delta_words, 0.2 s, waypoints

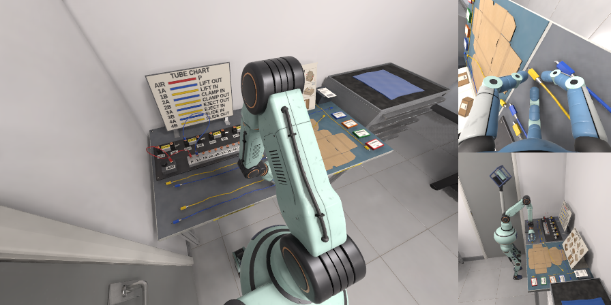R 254 688 386, 70 67 26, -63 74 -23, 26, tips 0 -21 147, 18 11 147, -18 10 146. Base. Head -20 53. Camera 709, 0 80 60, 100 0 0

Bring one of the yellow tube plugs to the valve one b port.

R right 12 away 4 tipaway 0 open 1t500499499i500500499m500501499 B500500500 E502500
